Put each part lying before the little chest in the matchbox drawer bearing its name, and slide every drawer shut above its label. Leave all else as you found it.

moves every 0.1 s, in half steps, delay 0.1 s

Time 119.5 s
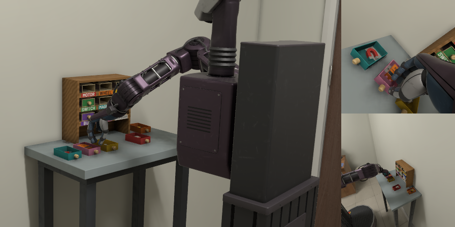C512 R447607622492600505416491553012t513527604i520552605m506552605r492534555l482533550e524536638

hold
R501516498
R503532499
R502540501
R500534500
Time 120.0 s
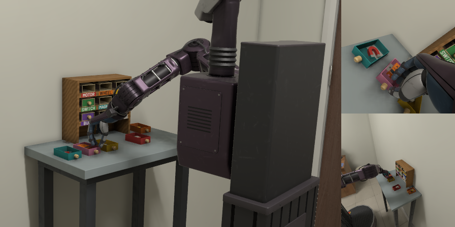C512 R447612622492600505416491553012t513527604i520552605m506552605r492534555l482533550e523540639

R501520498
R502510497
hold
Rm499500500
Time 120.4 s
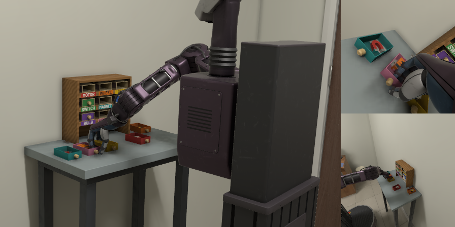C512 R448615622492600505416491553012t513527604i520552605m505552605r492534555l482533550e522542639

hold
R499500497t500504500i500496500m500495500
R498500496
Rt500504500i500496500m500495500
R499500497t500504500i500495500m500495500
R501500498t500504500m500495500
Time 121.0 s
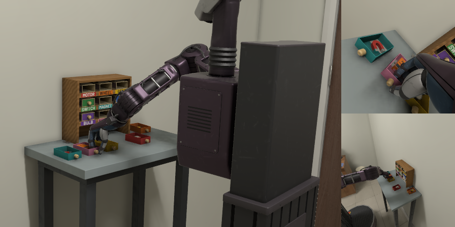C512 R447615622492600505416491553004t513531604i520548605m505546605r492534555l482533550e522542639

Rt500504500i500495500
Rt500501499i500499499m500499499
Rt501508497i499496498m499497498r500500499
R501490498t502515494i498493497m499494496r500500497l501500498
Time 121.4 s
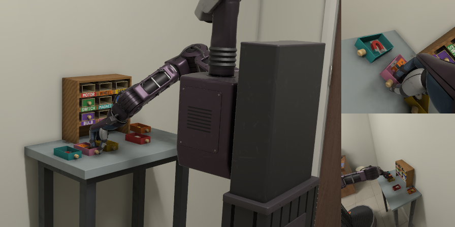C512 R447615622492600505416491553000t512533604i520545605m505543605r492534555l482533550e522542639

R501468498t502518493i498492497m499492496e505476496
R502444501502502501500e513458494
R508424505503504502500i497491496r500500498l501500498e525450494
R523430519507508507500m500491495r499500498e543462503
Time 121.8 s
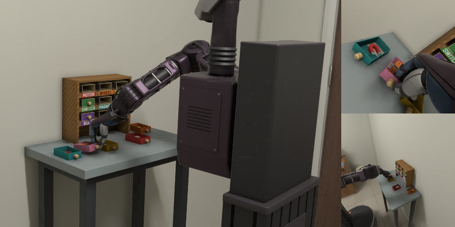C512 R448608622492600505416490554000t512535604i520545605m505543605r492534553l483533548e525535638

R542456538514512516500r499500498l500500498e559488516
R556482554518518523500r500500498l500500498e569514525
R561494560519520526500e571528526
R560498559519520526500r500501498l500501498e570534523
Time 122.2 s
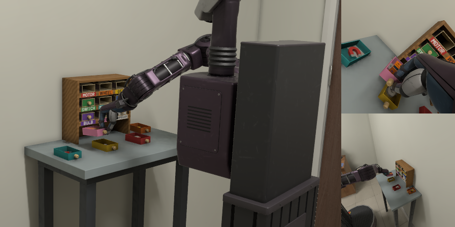C512 R457600633480596517425473560000t513534604i519545605m507543605r492534550l482533545e538536642

R558498558520520525500e568536519
R549500557518522523500e559538516
R535498557518522523500r500501499l500501499e540536511
R511500554516518520500e519528507
